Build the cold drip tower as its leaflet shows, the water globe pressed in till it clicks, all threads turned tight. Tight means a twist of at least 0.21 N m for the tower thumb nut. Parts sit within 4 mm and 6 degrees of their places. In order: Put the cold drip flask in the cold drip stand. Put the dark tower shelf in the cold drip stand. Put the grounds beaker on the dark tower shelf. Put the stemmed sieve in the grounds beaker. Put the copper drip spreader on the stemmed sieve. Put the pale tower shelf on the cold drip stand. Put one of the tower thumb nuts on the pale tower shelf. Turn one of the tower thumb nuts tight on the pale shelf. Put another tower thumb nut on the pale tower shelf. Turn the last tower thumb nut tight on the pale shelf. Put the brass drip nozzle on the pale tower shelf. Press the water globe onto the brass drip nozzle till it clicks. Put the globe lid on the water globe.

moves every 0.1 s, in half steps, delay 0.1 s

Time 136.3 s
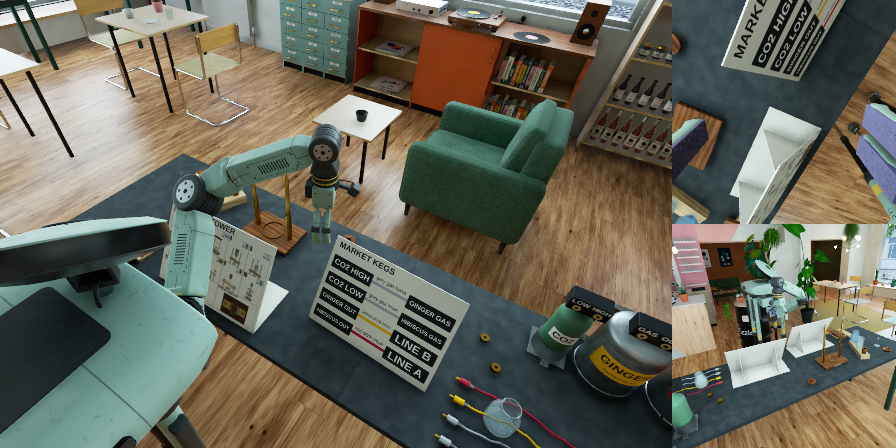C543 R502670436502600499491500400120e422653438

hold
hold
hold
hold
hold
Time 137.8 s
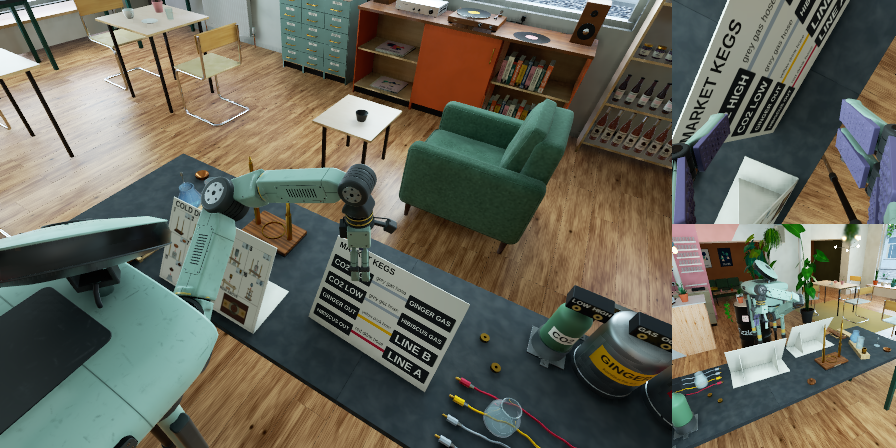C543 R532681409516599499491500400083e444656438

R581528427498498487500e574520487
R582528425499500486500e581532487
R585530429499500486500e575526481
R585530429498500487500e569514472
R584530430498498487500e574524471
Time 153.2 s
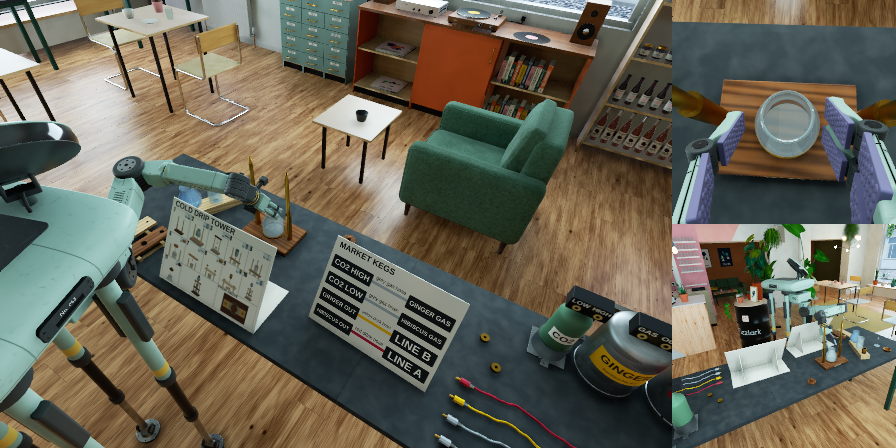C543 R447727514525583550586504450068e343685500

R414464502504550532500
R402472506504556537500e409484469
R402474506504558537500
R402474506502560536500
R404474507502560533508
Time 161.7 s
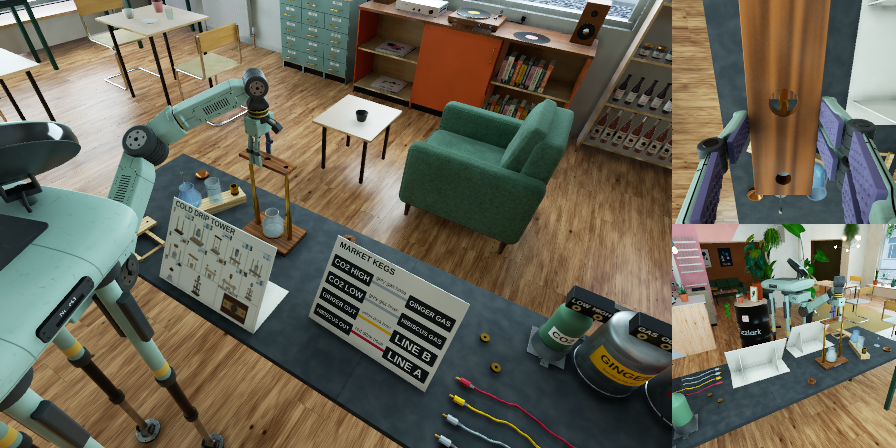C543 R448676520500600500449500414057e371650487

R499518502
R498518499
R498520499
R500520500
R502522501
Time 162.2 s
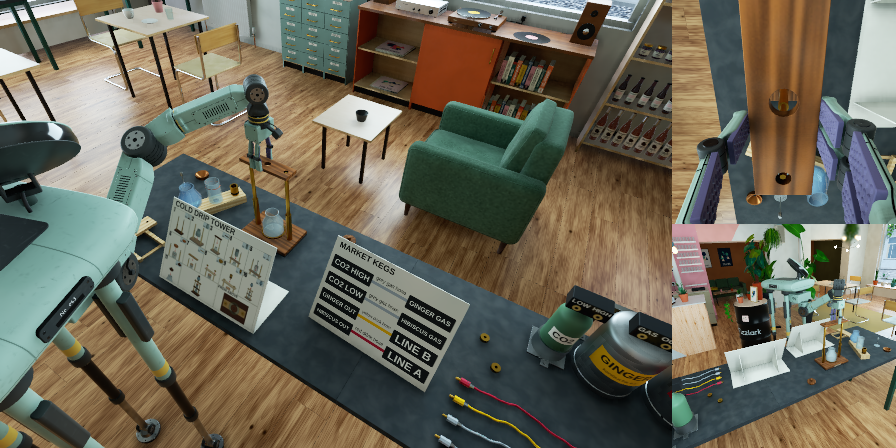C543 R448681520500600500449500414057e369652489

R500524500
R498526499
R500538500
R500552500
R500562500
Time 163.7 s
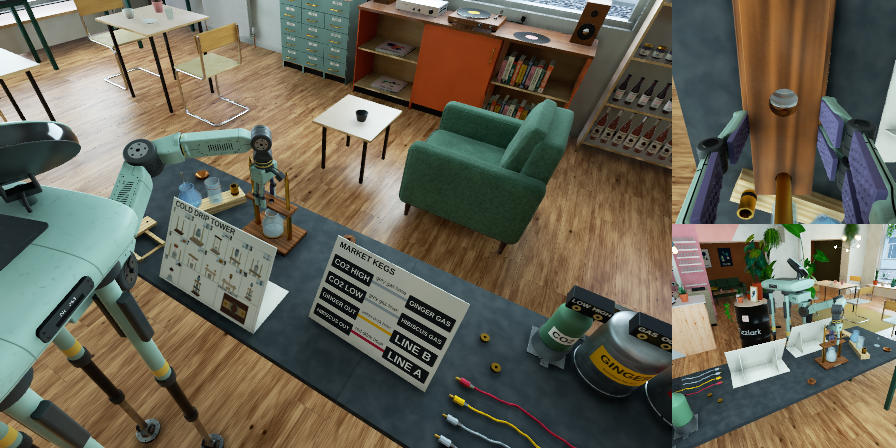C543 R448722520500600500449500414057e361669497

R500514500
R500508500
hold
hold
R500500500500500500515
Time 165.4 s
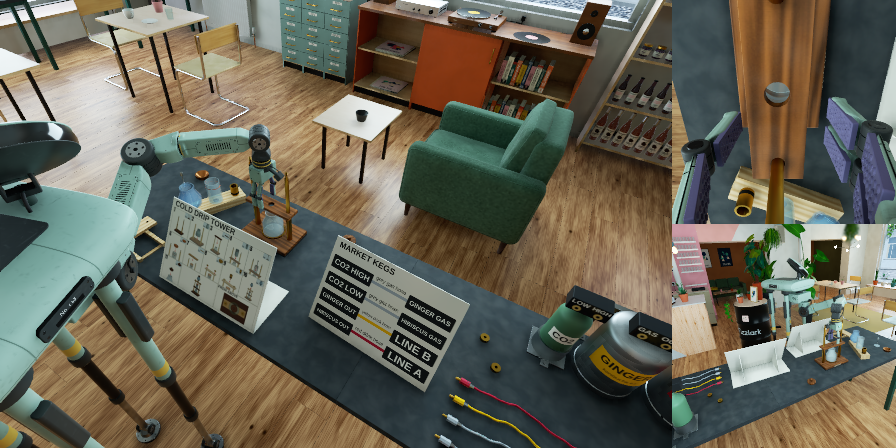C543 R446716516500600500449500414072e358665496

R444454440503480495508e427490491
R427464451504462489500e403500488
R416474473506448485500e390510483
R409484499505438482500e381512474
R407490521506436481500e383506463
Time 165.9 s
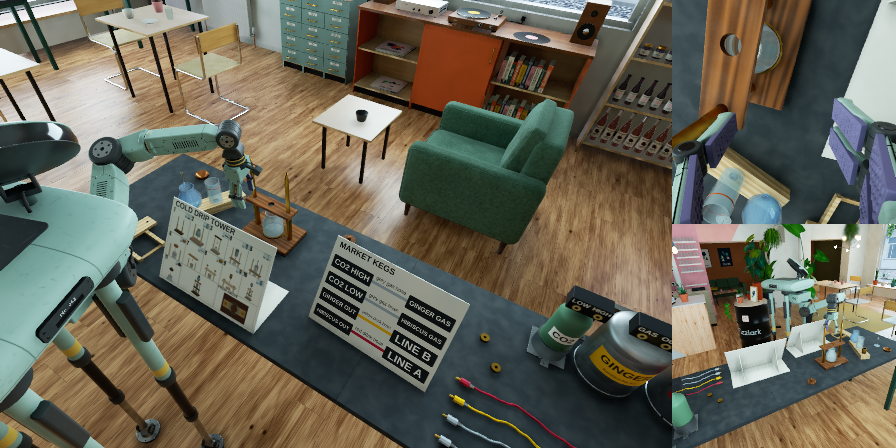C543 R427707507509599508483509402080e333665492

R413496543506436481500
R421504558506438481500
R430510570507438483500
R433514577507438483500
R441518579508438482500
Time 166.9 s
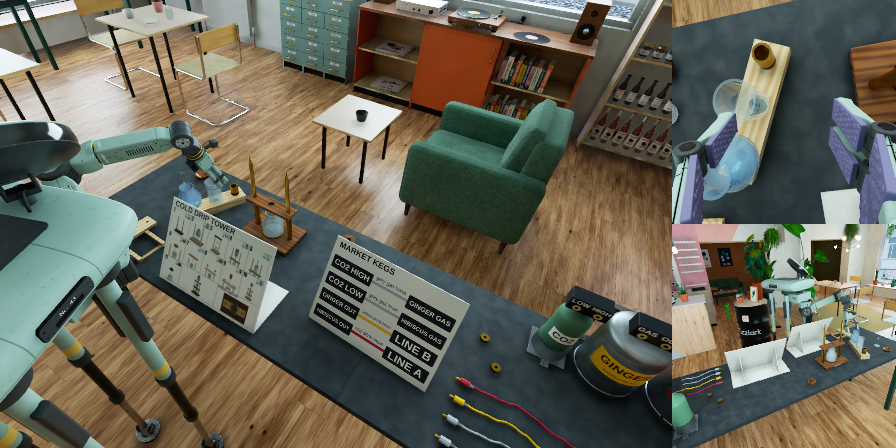C543 R394716543516591539584509446080e304670477

R465538570509444484500
R473536556508456486500
R481530542506468490500
R487520527504478493500
R496510511502488497500
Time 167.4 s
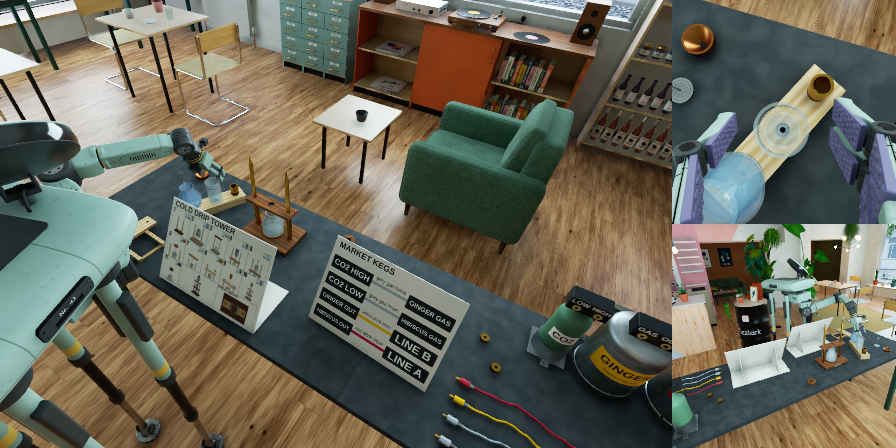C543 R387724557510587549598500480080e304674479

hold
R500500500502500501500
R500500500
hold
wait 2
R502512501
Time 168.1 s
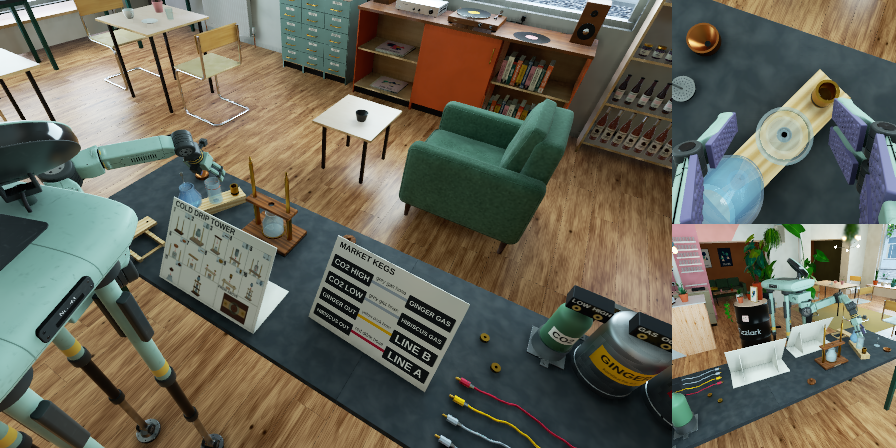C543 R386724557509586550598500482080e304674479

R502526501
R503540499
R500546500
R500548500
R500546500500500500460
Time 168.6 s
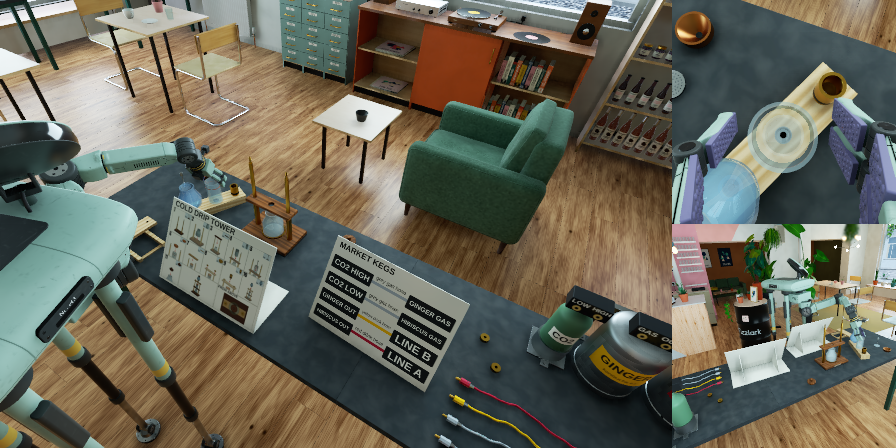C543 R387734557509586550598500482080e304678480

R501538498500500500460
R498524499500500500460
R498510499500500500460
R500504500500500500460
R500502500500500500460
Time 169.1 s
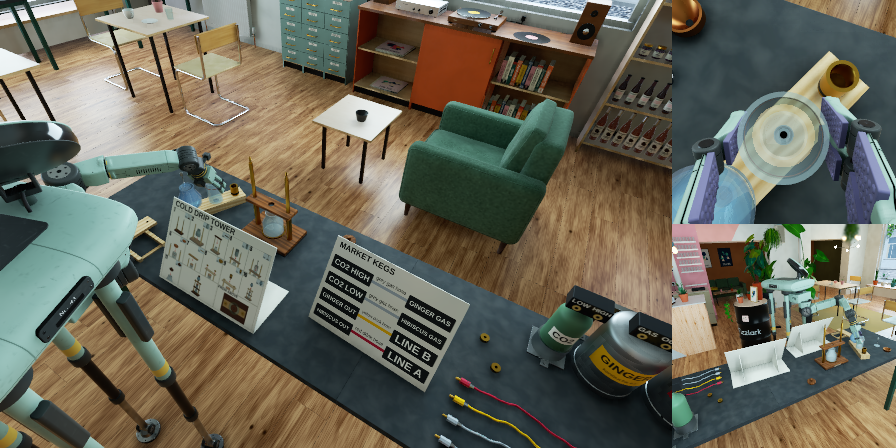C543 R387739557509586550598500482057e304681481

R500502500500500500490
R500502500500500500490
R500502500500500500490
hold
hold
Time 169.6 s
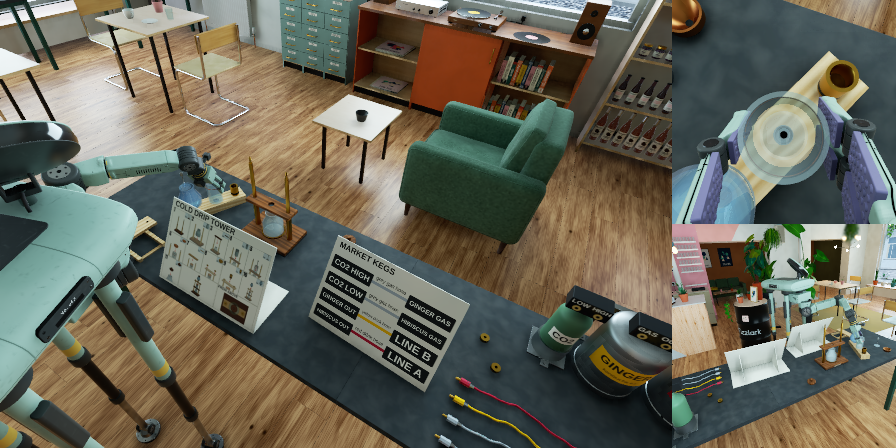C543 R387739557509586550598500482057e304681481

R500484500
R501464498
R507444492500504500500
R515434478500506500500
R528430456500510500500
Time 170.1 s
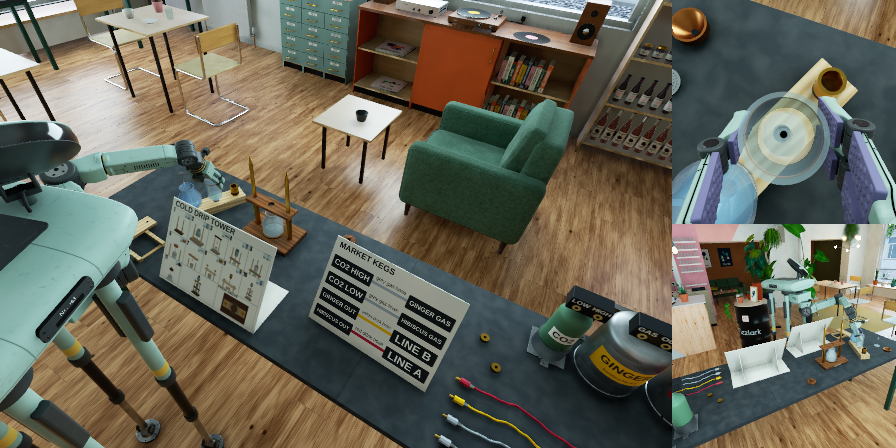C543 R388730555510586549598500480057e304676479

R538432437500514500500
R546430423500518500500
R550434420500518500500
R556438419497518501500e512478500
R559442421497518501500e520504518
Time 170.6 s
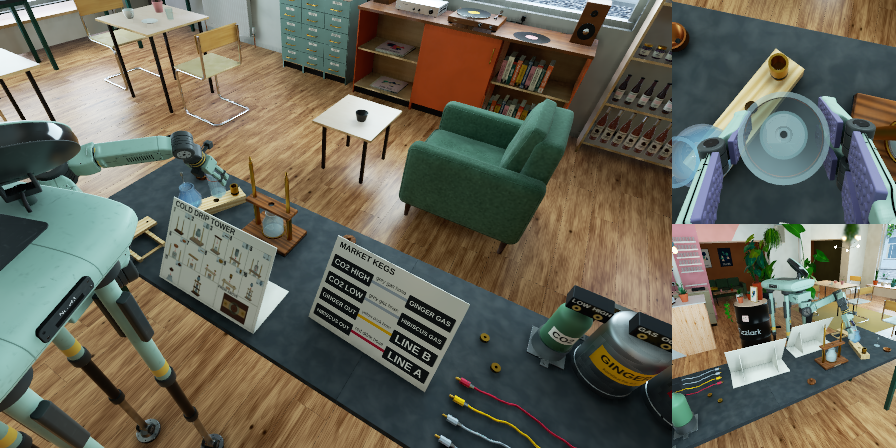C543 R400712536517586548594500466057e305667476

R563444421500518500500e527502522
R568446421500518500500e535490523
R575448425500518500500e551498536
R583452432500518500500e562498540
R593462442498518499500e577488539
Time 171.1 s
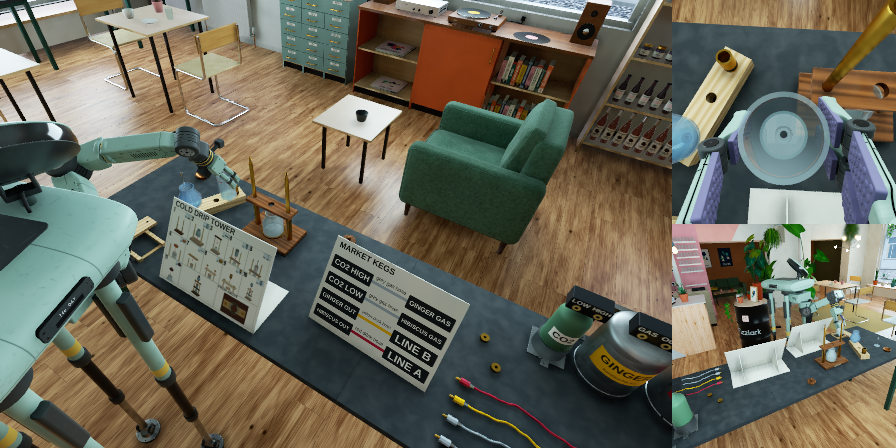C543 R419699517525586544587500451057e316667484

R599470455500518500500e590498544
R608486476500518500500e599510548
R608502500500518500500e596514541
R593516523501516498500e575510527
R576522532501514498500
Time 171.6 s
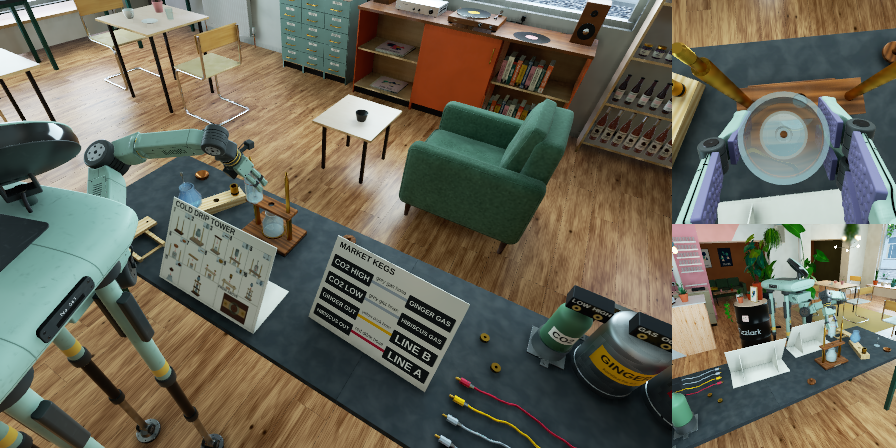C543 R445696513530587539579501438057e339668494

R553522532501510498500
R532516525501508498500
R514508515
hold
hold
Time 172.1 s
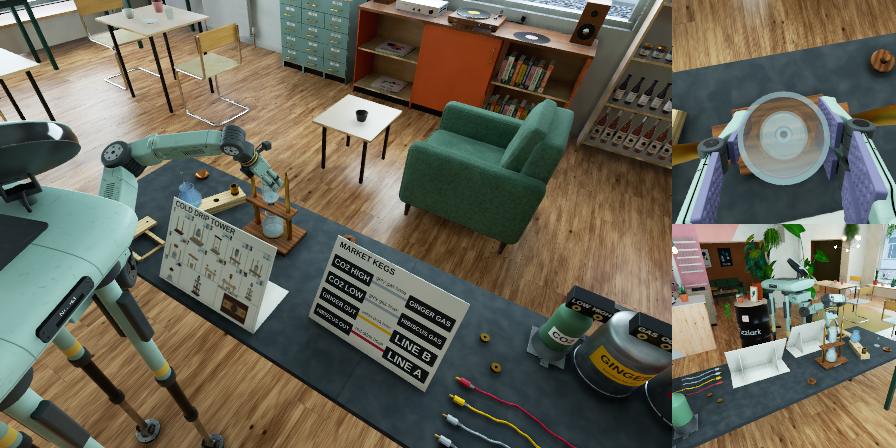C543 R453700518533586538575500434057e345670497

hold
hold
hold
R499500502
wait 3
R498508499
R498516499
R500520500
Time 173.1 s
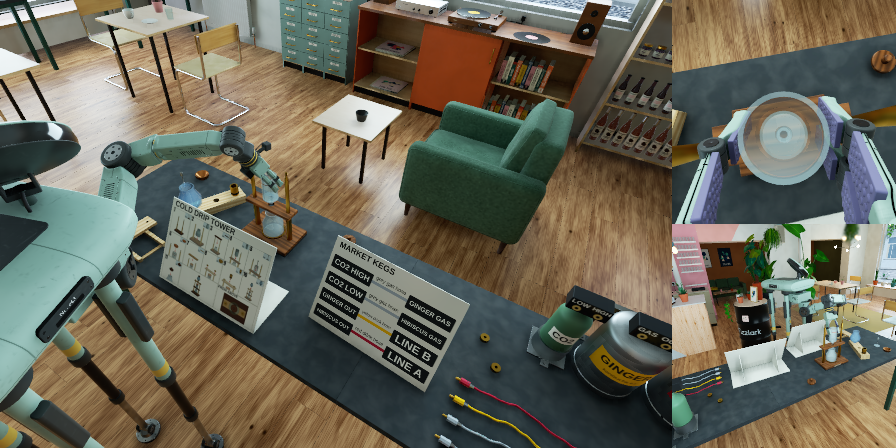C543 R452702519533586538575500434057e344671497

R500518500
R500520500
R500520500
R500520500
R500518500
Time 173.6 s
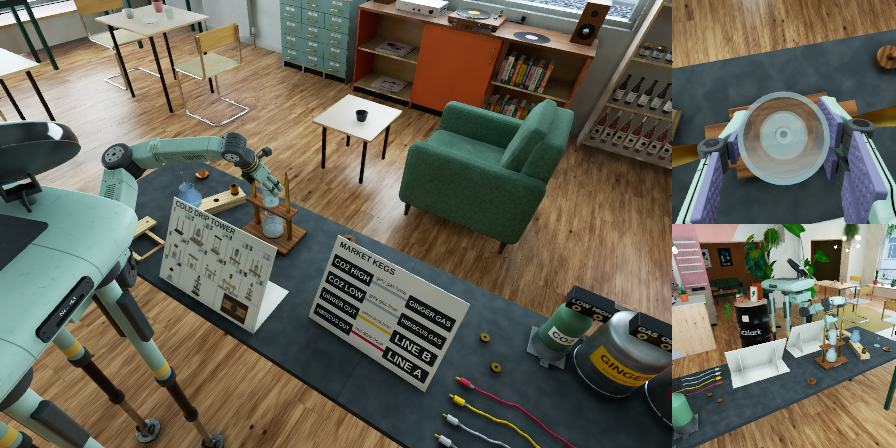C543 R453707519533586538575500434057e344673497

hold
R498502499
hold
hold
R500502500499500502516
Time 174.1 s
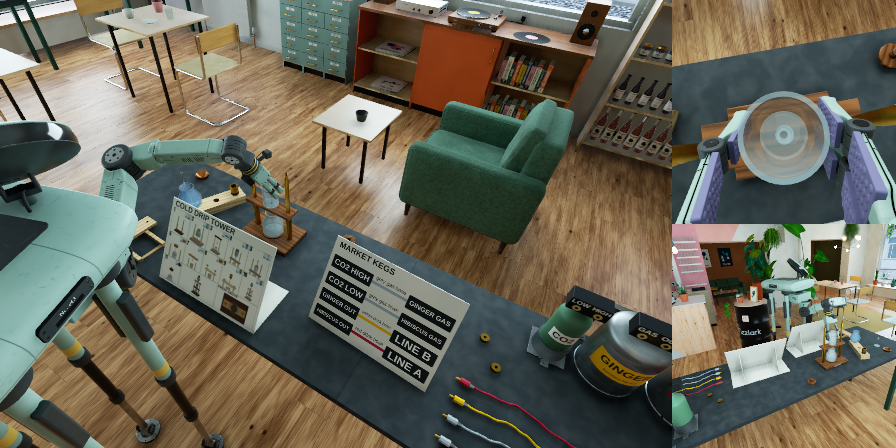C543 R452708519533586538575500434057e344674497

hold
hold
hold
hold
hold
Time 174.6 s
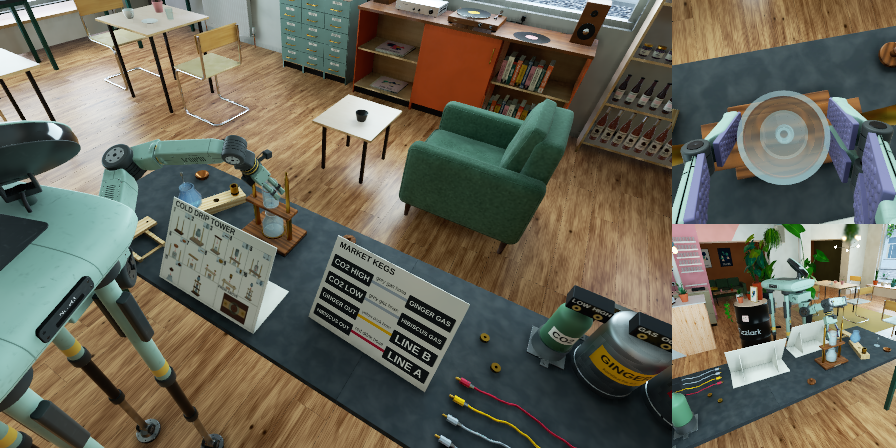C543 R452708519533587538575500434073e344674497

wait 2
R498482496
R492464491
R481444480498500499500
R469438473497496501463
R443442467494490503500
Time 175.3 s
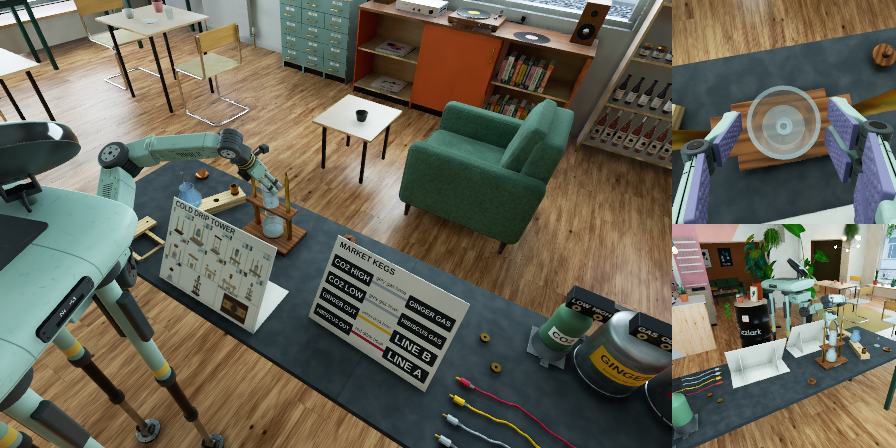C543 R447697514532587537576500435068e342669495

R418458467491486504500
R400480489489482503500e431502479
R393498517486482504500e426518481
R397512540485482505500e429526483
R401520552487482506500
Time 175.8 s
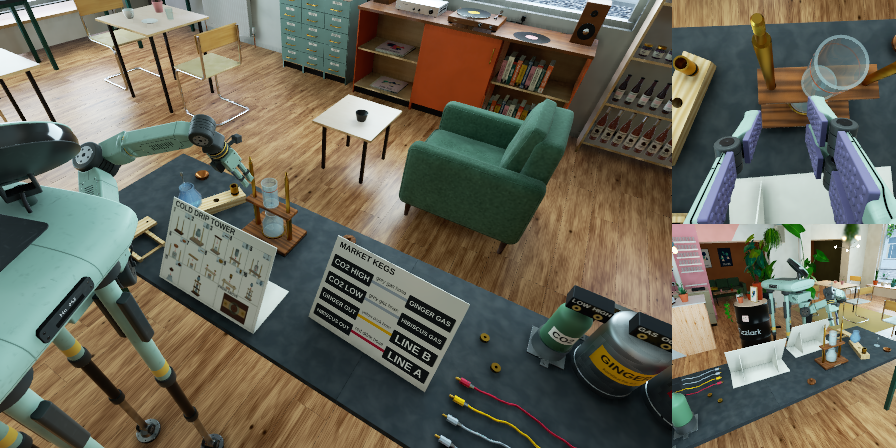C543 R424693514525591533584496446036e324669490

R405528561488480505500
R409532566488480505500
R416536567488482505500
R415538571488482505500
R418538571490482506500
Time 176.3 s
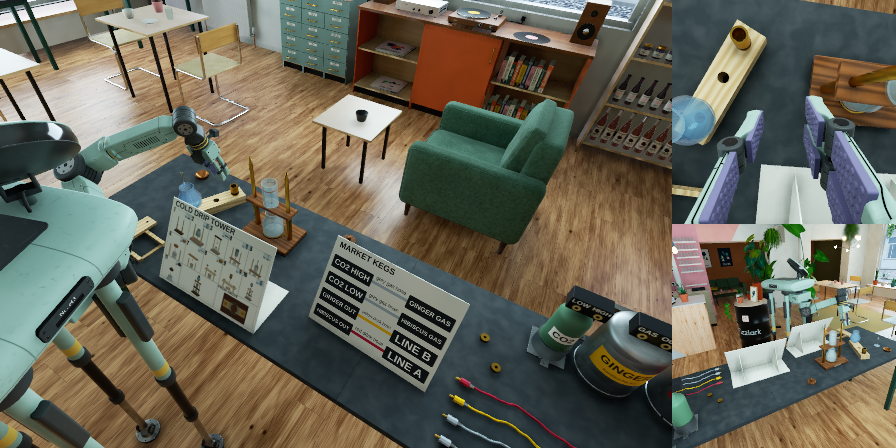C543 R401702531517595526592494462036e312676485

R421538570490482506500
R423540571490482506500
R422544573488480505500e489524499
R424544572491482504500e497528505
R424544572491482504500e500520504
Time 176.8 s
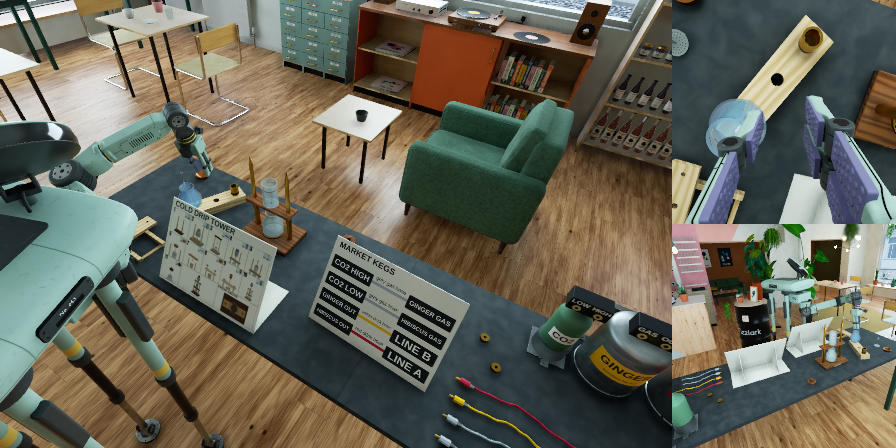C543 R380712549510598518597494478036e308682484

R426546573490482506500e508516509
R427546571490482506500
R429548572491482504500
R429546572491482504500
R428546574490482506500
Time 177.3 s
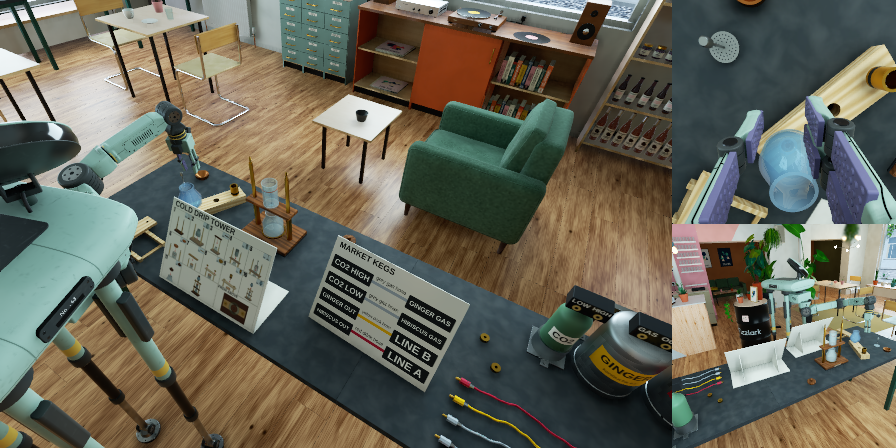C543 R361725568504600508600496494036e313686488

R430548570490482506500
R438544564493484505500
R447538557494486503500
R463526541496490502500
R475518527498494503500
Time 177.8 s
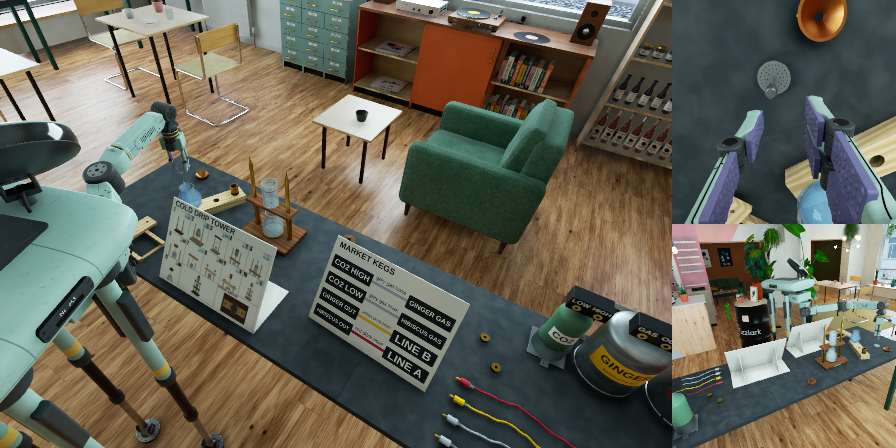C543 R345735583501600499600499508036e327689496

R488508516501496503500
hold
hold
hold
hold
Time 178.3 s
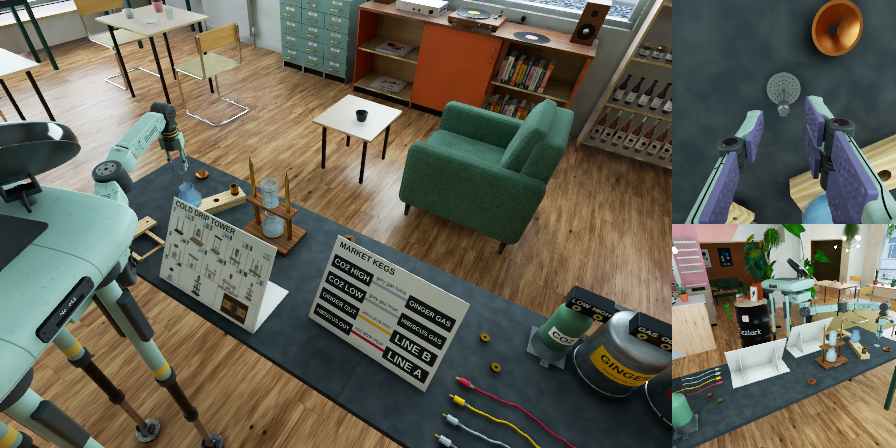C543 R343736585500600500600500510036e330689497

hold
hold
R502500501
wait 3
R498514499
R498528499500500500464
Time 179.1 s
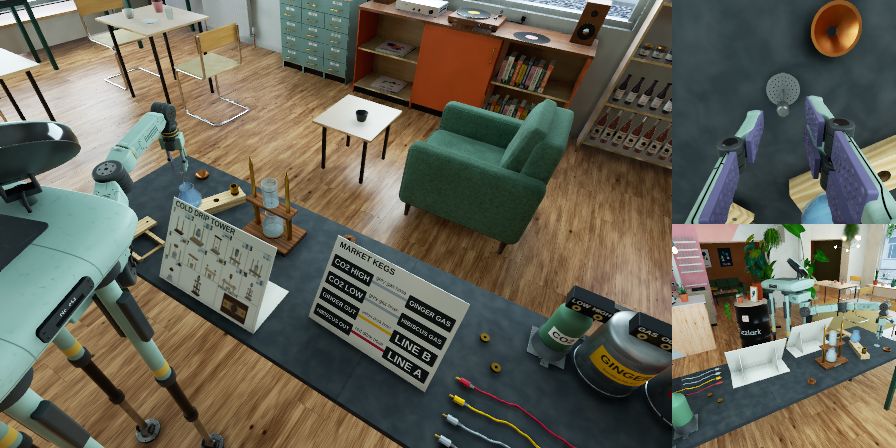C543 R344738585500600500600500510036e330689497

R498534499
R500528500
R500516500
hold
hold
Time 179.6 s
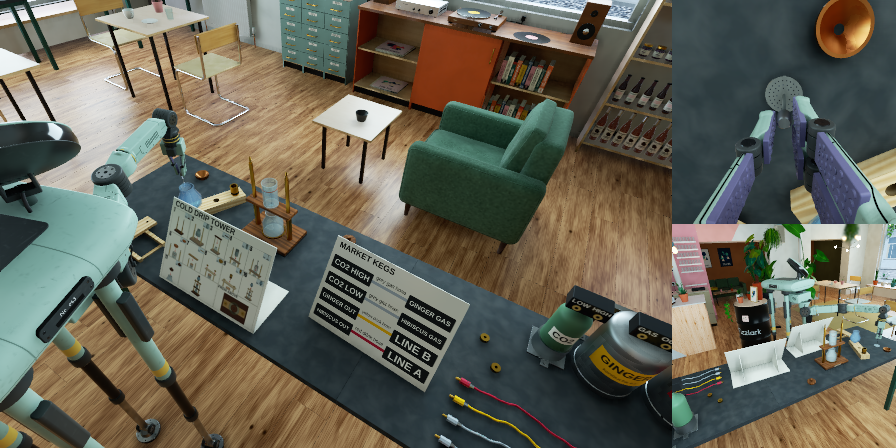C543 R343743585500600500600500510011e328692497

hold
hold
hold
R505484499
R514468496500502500500
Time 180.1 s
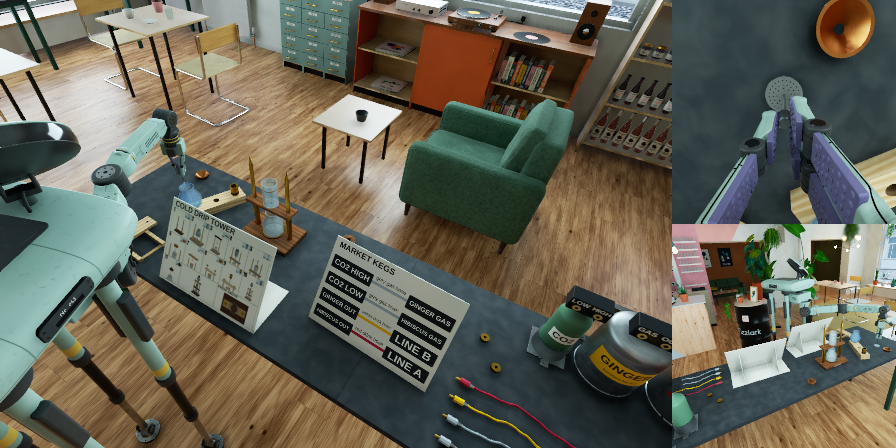C543 R344742585500600500600500510010e328692497

R536452489500508500500
R559448478500512500500
R575444474500516500500
R583438471500516500500
R589436470498518499500
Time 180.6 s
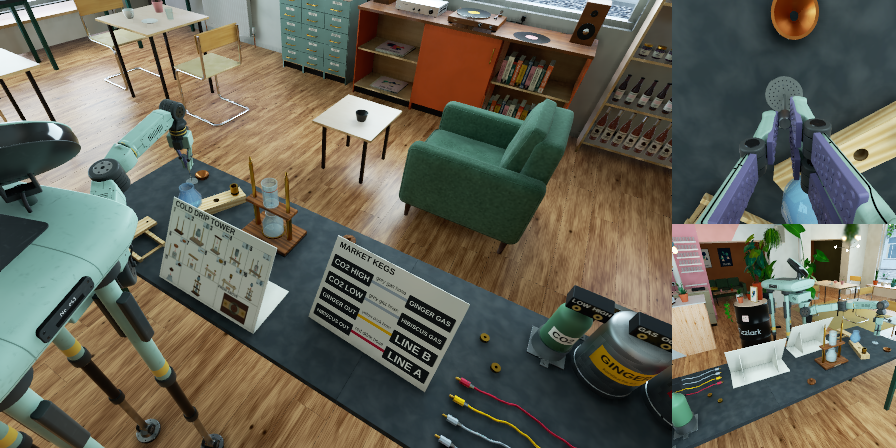C543 R359728580500600500600500499010e329685496

R591436469498518499500
R587438469498518499500
R590436468500518500500
R588438467500516500500
R591438466500516500500
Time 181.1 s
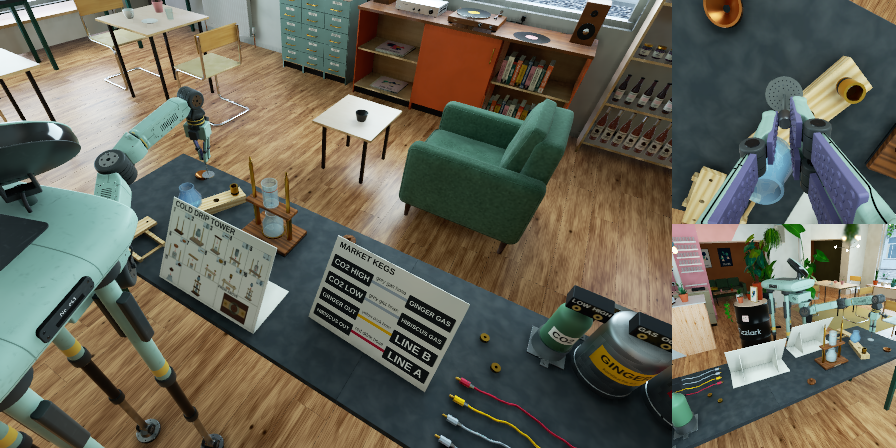C543 R382712572500600500599500483010e339677497

R588442467498516499500
R589442465498518499500
R588442463500518500500
R587442460500518500500
R589442457500518500500
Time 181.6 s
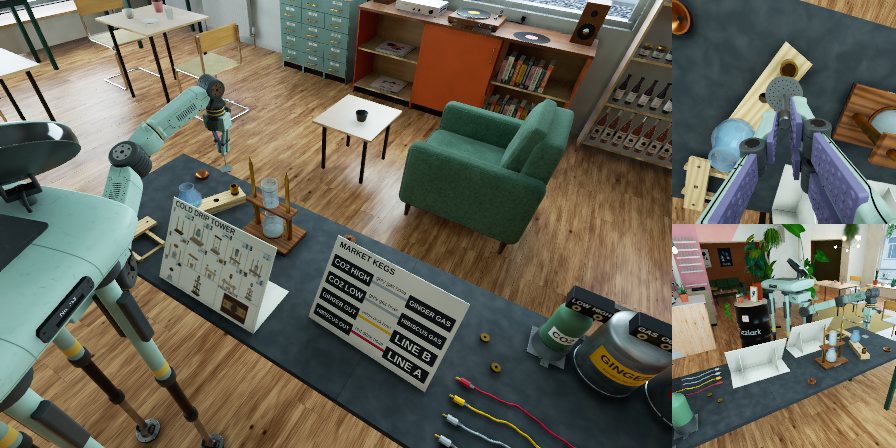C543 R405696563500600500595500468010e353669497

R588444456500516500500
R589446454500516500500
R585448452500516500500
R585450447500518500500
R583452444498518499500e560466472
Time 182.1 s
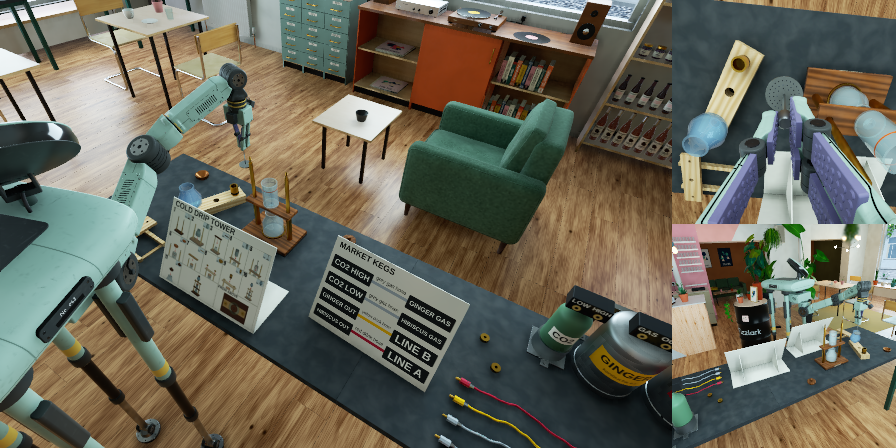C543 R428682550500600500589500454010e371661493

R580458437499518497500e551458471
R577462429501516498500e541462473
R571470421500516500500e529474477
R563478414500518500500
R544492415500516500500
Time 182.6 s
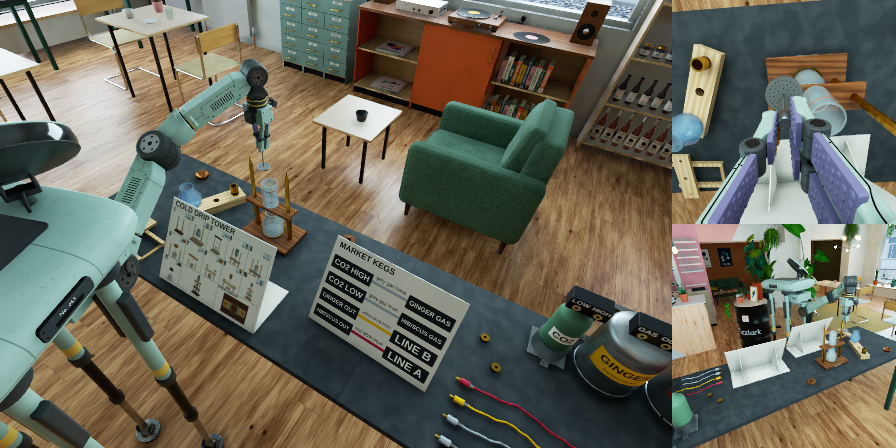C543 R447673532500600500580500441010e380653487

R529502422498514499500
R512508442497510498500
R506508462498506499500
R500506479
hold
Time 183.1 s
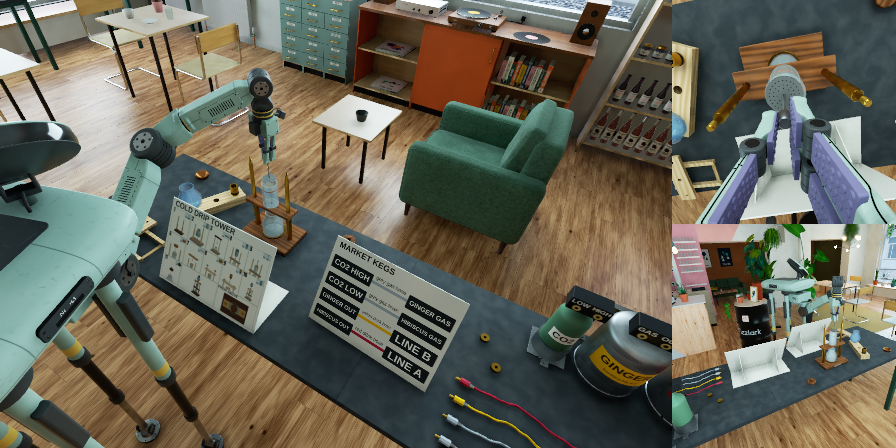C543 R452675518500600500575500434010e376652488

hold
hold
R500508500
R499516502
R499520502
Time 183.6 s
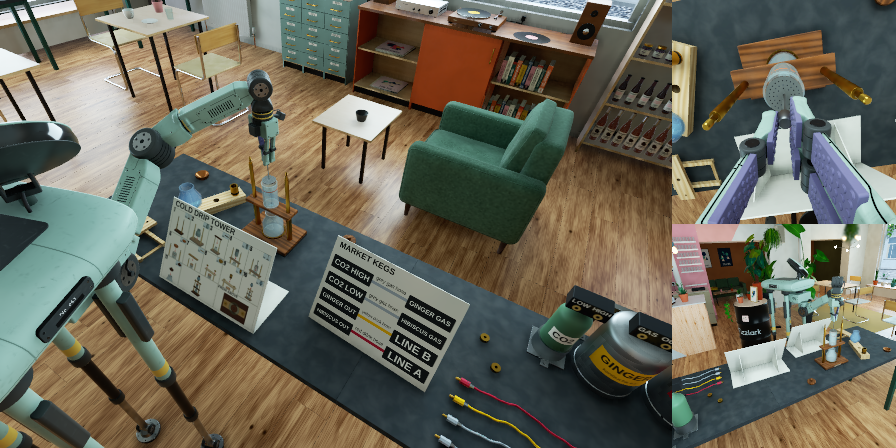C543 R451676518500600500575500434010e375653488

R500518500498500499500
R500522500
R499530502497500498500
R498540503
R496546502498500496500
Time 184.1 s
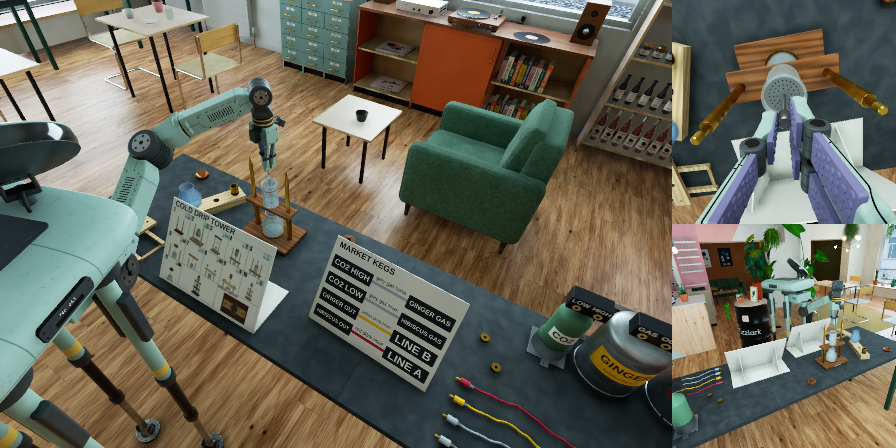C543 R451684518501600498575498434010e372656491

R496548502498500496500
R496548502496500495500
R498542503
R496538502498500496500
R497528501
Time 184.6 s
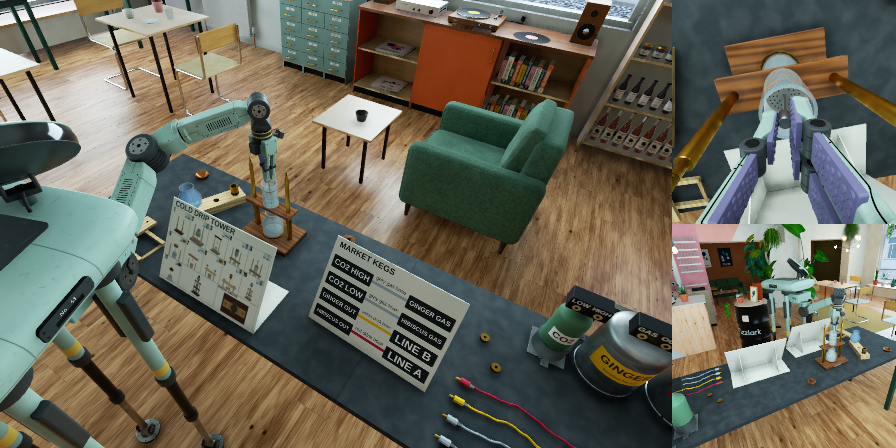C543 R451695519504600495575494434010e366662494

R499518502
R502514501
R500512500
R500510500
R500508500
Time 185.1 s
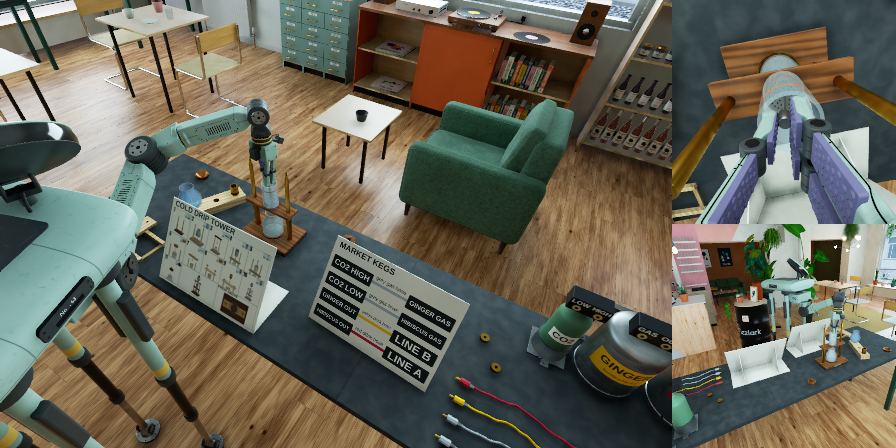C543 R450699519505600495575493434010e365664495

R500506500
hold
hold
hold
hold
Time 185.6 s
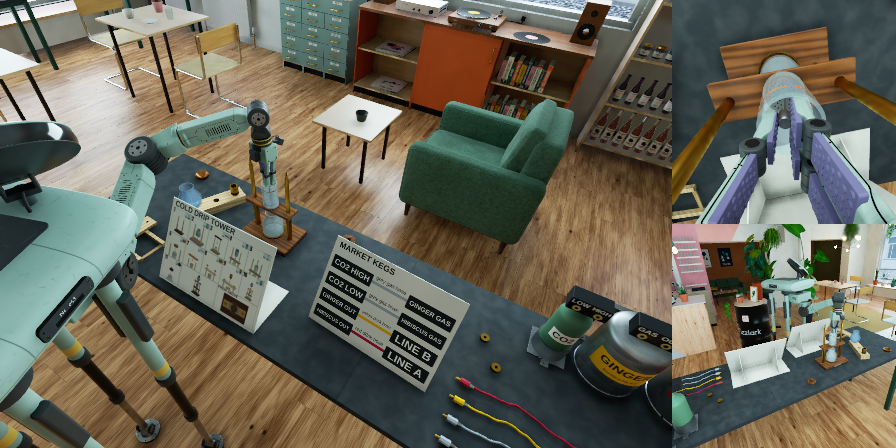C543 R450700519505600495575493434010e365664495

R500500500500500500510
R500500500500500500505
hold
hold
R500500500500500500494
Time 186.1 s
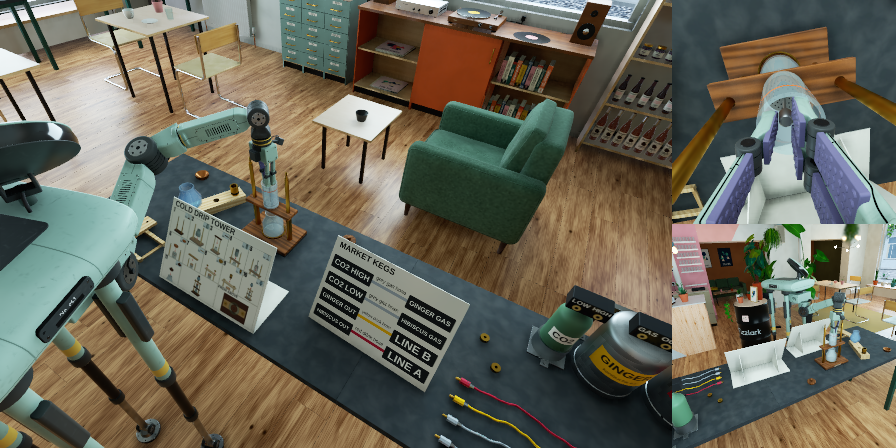C543 R450700519505600495575493434014e365664495

hold
hold
R500500500
hold
R500502500
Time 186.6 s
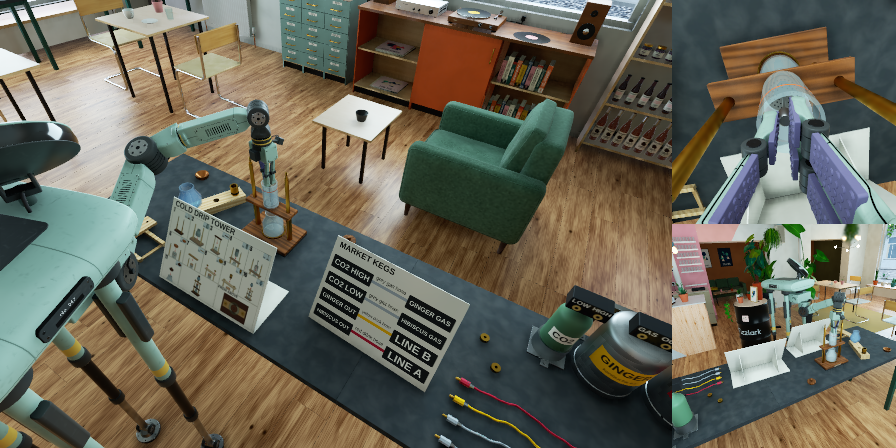C543 R450700519505600495575493434008e365664495

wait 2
R499488502
R499476502
R500468500
R500468504
R499472518502498501500
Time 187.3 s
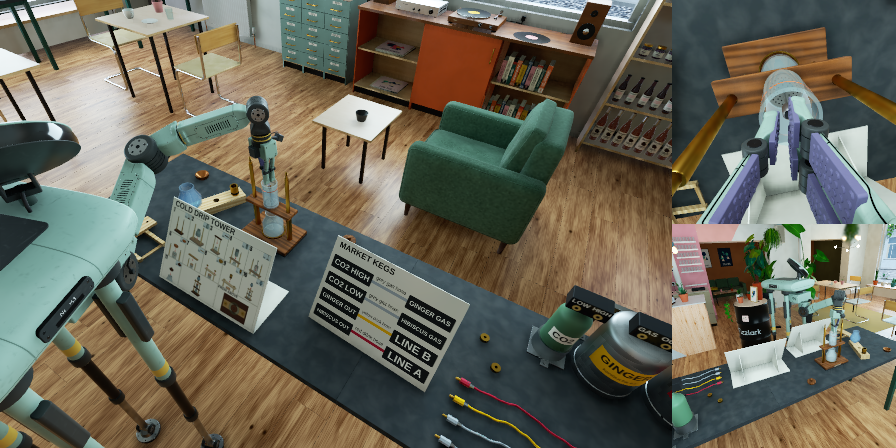C543 R450695519505600495575493435007e366662494

R497478537504494500540
R490486561508490498540
R478496582511488497540
R463508594511484497540
R449520598511484497540
